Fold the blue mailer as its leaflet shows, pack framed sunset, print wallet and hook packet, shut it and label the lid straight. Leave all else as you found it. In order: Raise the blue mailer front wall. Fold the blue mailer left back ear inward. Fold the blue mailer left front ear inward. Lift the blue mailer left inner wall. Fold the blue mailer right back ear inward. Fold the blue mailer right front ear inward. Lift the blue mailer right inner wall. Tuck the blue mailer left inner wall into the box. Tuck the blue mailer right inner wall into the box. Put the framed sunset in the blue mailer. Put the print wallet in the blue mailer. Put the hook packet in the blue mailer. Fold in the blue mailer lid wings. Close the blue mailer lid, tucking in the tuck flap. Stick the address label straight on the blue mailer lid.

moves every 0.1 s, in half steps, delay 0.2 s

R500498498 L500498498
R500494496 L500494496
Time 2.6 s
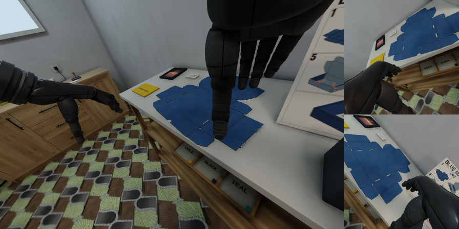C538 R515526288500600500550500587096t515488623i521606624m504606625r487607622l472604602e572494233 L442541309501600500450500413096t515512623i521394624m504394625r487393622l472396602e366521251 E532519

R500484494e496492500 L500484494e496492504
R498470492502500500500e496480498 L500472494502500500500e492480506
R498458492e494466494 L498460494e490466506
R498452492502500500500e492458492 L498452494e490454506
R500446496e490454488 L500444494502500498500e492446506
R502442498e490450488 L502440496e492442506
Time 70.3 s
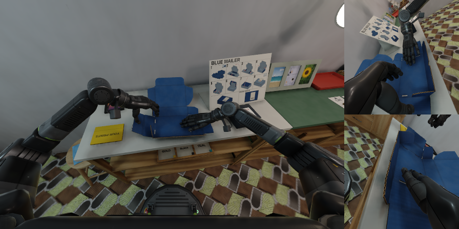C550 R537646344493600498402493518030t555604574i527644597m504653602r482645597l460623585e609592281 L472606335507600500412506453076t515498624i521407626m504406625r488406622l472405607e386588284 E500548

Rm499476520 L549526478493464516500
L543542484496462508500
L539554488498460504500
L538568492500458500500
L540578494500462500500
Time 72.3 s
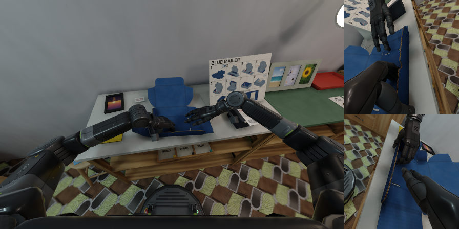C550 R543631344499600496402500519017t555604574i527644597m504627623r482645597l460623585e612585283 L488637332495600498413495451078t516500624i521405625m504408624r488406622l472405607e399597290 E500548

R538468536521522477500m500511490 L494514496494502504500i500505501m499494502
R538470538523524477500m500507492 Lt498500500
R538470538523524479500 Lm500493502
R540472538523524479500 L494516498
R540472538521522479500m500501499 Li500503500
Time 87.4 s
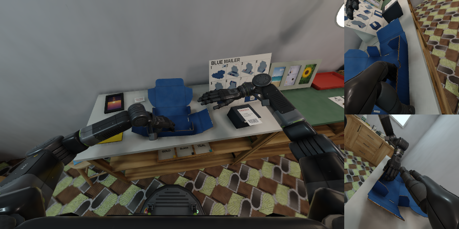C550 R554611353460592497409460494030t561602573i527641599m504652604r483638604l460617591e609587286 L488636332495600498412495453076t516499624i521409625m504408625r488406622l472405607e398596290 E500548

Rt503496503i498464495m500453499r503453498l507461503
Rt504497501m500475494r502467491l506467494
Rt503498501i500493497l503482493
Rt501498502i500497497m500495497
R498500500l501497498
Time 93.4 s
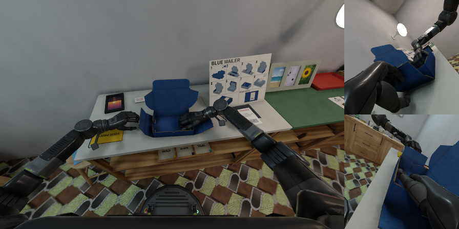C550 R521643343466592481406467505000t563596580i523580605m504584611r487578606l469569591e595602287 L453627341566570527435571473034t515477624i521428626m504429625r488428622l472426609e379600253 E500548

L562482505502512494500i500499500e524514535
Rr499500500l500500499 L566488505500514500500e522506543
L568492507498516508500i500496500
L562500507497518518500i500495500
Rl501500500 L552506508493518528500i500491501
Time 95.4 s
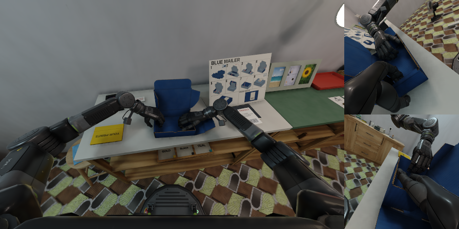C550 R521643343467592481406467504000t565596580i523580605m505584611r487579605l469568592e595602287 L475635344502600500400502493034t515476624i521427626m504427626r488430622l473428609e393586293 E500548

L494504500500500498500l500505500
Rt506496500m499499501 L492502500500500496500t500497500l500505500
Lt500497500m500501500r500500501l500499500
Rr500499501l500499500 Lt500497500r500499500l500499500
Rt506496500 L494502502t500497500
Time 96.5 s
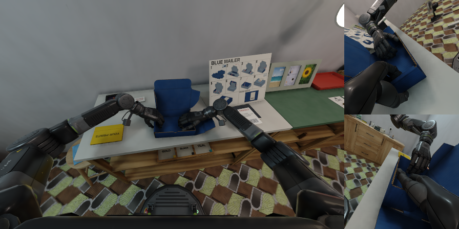C550 R521643343466592481406467504000t565595579i523580605m505584611r487578605l469569592e595602287 L474636344504600501400504494025t515466624i521426626m504426626r488427622l472431609e393587292 E500548

Lt499498500r500499501
Rl500500499 Lt499498500
Rt505498500 Lt500497500
Rr499501502l499500499
Rt505497500 Lt500497500
R502524492496498494500t505497500
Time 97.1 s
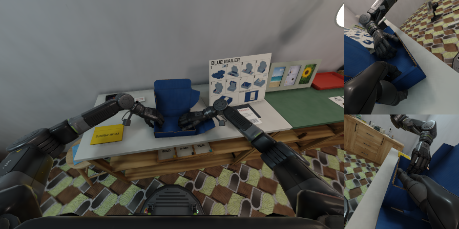C550 R521643343466592482406466504000t565596579i523580605m505584611r487578606l469569591e595602287 L474636344504600501400504494021t515462624i521426626m504426626r488426622l472431609e393587292 E500548

R504524494495498486500 Lt500498500
R504522494495498480500l500500501 L494502502498498496500t500497500i500502500
R506522494495500476500t505497500 L488502501498500490500t501492497i499507499m500504499r500502499l500500499
R506522494495500478500t504497501m500497501r500499502 L484502501499500486500t502480491i499514497m500507498r500504499
R506524494495500484500 L482502501499500484500t504471484i499521495m500511497r500505499l501503500
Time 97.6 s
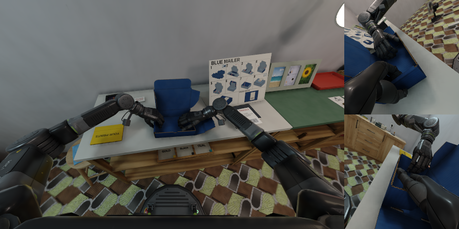C550 R521643343472594482404472504000t567596578i523580605m505586611r486580606l468569591e595601287 L474636344505600501400505493018t515459625i521426626m504426626r488426622l472431609e393587292 E500548

R506524494 L482500501499498482500t504475486i500521494m501512496l501504500
Rt502498501m500496502 L482496501499498480500t504478488r500505499l501505500
Rr499498502 L484492501501498480500t503481490l500506499
Rt501498501m500495502 L482490503501498480500t503482490i499516495
Rt500499501 L482488505501498484500r500503500
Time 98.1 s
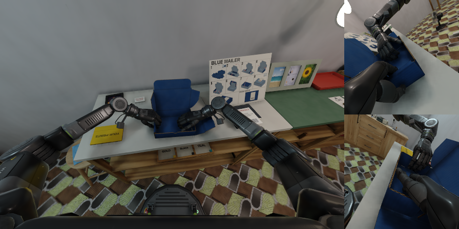C550 R521642342476596482403477504000t568595579i523580605m505586610r487580606l468569591e596599288 L472636343519598501402519494004t516450620i522431625m505431624r487430621l473430609e390590286 E500548

Rt499500501m499494502 L484488507t502482490m500508498
Rr500496501 L492488506502498498500
Rm499494502 L500490506500496506500i499516495r501504499
Rt499500500 L508492506501496514500e503480518
Rt499501499 L512492505501496518500
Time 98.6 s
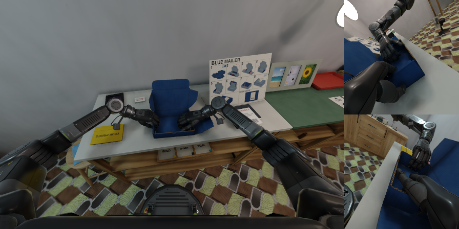C550 R521642343477596483403477504000t566595580i523580605m505584610r486579606l468569591e596599288 L471636343525597501403525495003t516450621i521432625m504432625r487431621l472430609e389592284 E500548

L516494503501498518500
Rt499501500m500499503 L516496501501498518500
Rm500500504 L516496501501500516500
hold
Rm500501504r500501502 L512498501t503478488i500512496m500504498
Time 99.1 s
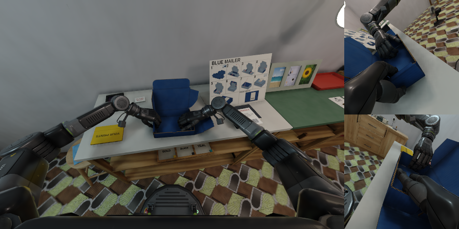C550 R522642343477596483403477504000t565596579i523580605m505581610r487577605l468569591e596599288 L472636344509600501401509493004t515453622i521434624m505434624r488433621l472433609e391588289 E500548

Rm499502505
Rm499503505r500502502
Rm500504505 Lm500503499
Rr500503503
R506522492m500505505
R500490494 Ll501501500
R494452496m499505505 Lt502477489
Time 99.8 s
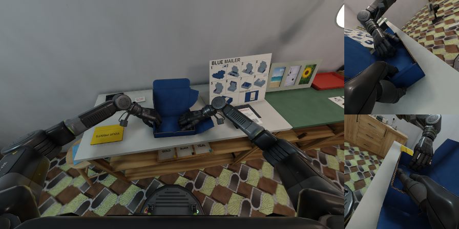C550 R522642343477596483403477504000t564596580i523580605m505582610r487577605l468569591e596599288 L472636344507600501400507493004t516453622i521435624m504434624r488434621l472434609e392587290 E500548

R486418495496500496500r500502501 Lt502478489l501502500
R484402493500506498500m500500499r500499498e519462515 Li499514496m500505499l500504500
R483422487504516496500m501498497 Lt501486494i499511497m500504499r499501500l500503500
R485448487508526496500m501498497
R485466489512534497500 Lt501483491i499513496m500505498r500502499l501501500
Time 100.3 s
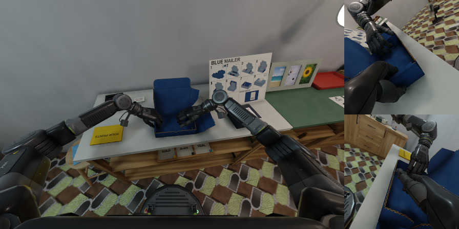C550 R520630341479596481402480506000t564596580i523580605m504587615r487580608l468569591e598595289 L473636344507600501400507494004t516452622i521433625m504433624r488433621l473434609e391587289 E500548

R486468491512536499500m500499499 Lt500489495i500510497m500503499
R484468491512536499500 Lt500488495i500511497m500504499r500501500l501503499
R484468491512536499500 Ll500503499
R481470489512536497500
R481470489512536497500
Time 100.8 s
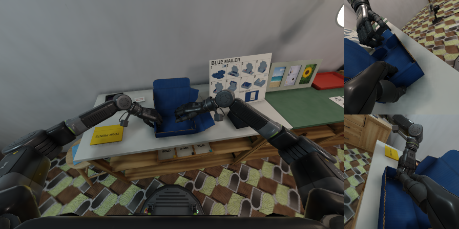C550 R516620340478597495406480529000t564596580i523580605m505584611r487578606l468569591e605592285 L473636344507600501400507494004t515452622i521433625m504433625r488433621l473434609e391587290 E500548

R481470489512536497500
R484470491512534499500
R488478493508524500500
R494488496504512500500
Lr500502499
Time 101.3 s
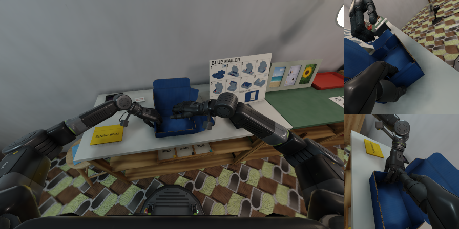C550 R512613338480597511419477554000t564596580i523580605m505584611r487578606l468569591e607592284 L473636344507600501400507494004t515452622i521433625m504433625r487433621l472435609e392587290 E500548

hold
hold
Lt501486494i500512497
Lt500487495i500511497
R502498498
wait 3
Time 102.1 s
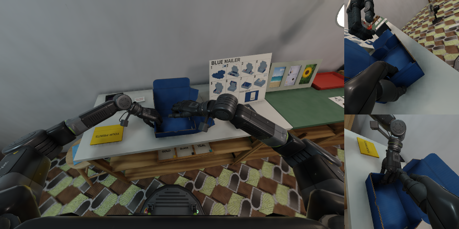C550 R511612338481597514422477557000t564596580i523580605m505584611r487578606l468569591e607592284 L473636344507600501400507494004t515452623i521433625m504433625r487434621l472435609e392587290 E500548

Rt502498501i500501502
Rt511480513i500505511m500502503r500501501
Rt508450531i499515518m500507507r500507507l501504505
Rt482423541i499526513m499513510r501517513l503516513
Rt448415530i498519506m499518510r501524513l503529512
Rt446441514i499507502r501520507l502531503
Rt468469501m500508503r500510502l502515498
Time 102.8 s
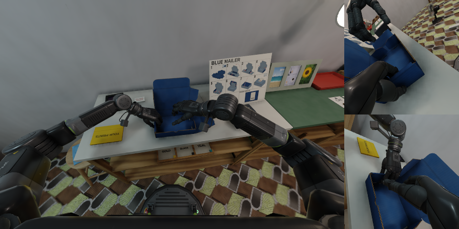C550 R512612338481597514422477557031t572549610i522598623m505592619r487587614l469575599e607592284 L473636344507600501400507494004t515452623i521433625m504433625r487434621l472435609e392587290 E500548

Rt490487497i500498501
Rt494495498l501501499
R496498494504502502500t494506500i500496501m500494500r500494500l500499501 Lt500489495i499510497m500503499
R486502491508508502500t496511501i500491501m500488500r500489500l500495502 L500498498500506498500
R475504487514512503500t498513501i500489500m500488500r500488500l500490504 L500498498500510498500t500490495
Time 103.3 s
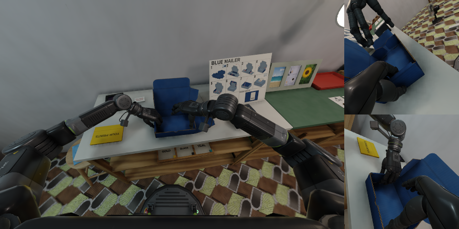C550 R512612338481597514422477557096t519489624i521605625m504607625r487607621l472600605e607592284 L473636344507600501400507494004t515452623i521433625m504433625r487434621l472435609e392587290 E500548

R469506485516514503500t500513500i500492499m500488500r500488500 L500498498500512498500t500493497i500508498m500502500r501501500l500502500
R469506483516514503500t500511500i500492499m500488500r500488500l500492502 L500498498500510498500t499497499i500505499m500501500r501499500
R471506483516514503500t500512500i500489500m500488500r500488500l500490501 Lt499496499i500506499
R471504485516514503500t500513500i500488500m500488500r500488500l500486500 L500498500500504500500t499495498r500499501
R471504485516514503500t500511500i500488500m500488500r500488500l500489500 Lt499494497i500507498
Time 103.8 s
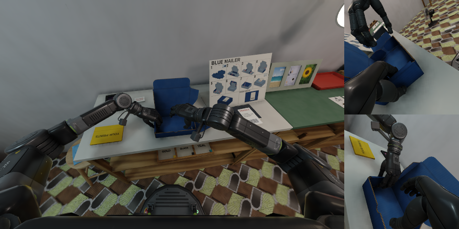C550 R506613336480595525428469561067t515507624i521590625m504589625r488589622l472589609e603599281 L473636344509600500400509500005t515453623i521432625m504433625r488434620l472436609e393587290 E500548

R469504485516514503500t500500499i500496500m500497500r500495500l500497500
R469506485518514503500t500502500i500497500m500499500r500495500l500498500 L502498498t499496499i500506499
R471506485518516503500t500499500i500498500m500498500r500498500l500498500 Lt499497499i500505499m501500500r500501500
R471506485516516503500t500503500i500495500m500495500r500497500
R471506485516514503500t500501500i500499500m500499500 Lt499495499
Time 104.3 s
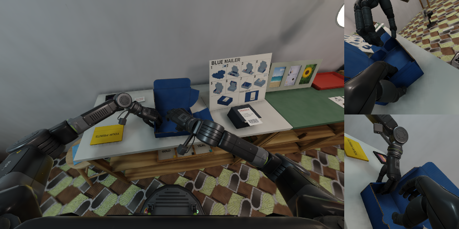C550 R499614333481590540436458564044t515517624i521577625m504576625r488575622l472576609e595610277 L473636344509600500400509502005t515453623i521433625m504433625r488433621l472436609e393587291 E500548

R471506485516514503500t500507499i500497499m500499499 Lt500494498i500506499m499501500r500501500
R471508487516514503500t500503500i500498500m500499500
R471508487516514505500t500503500m500498500 Lt499498499i501504499m499500500
R469510487516514503500t500499500i500500501m500499500e457530472
R465512488514512503500t500502500i500499500 Lt499497499i500505499
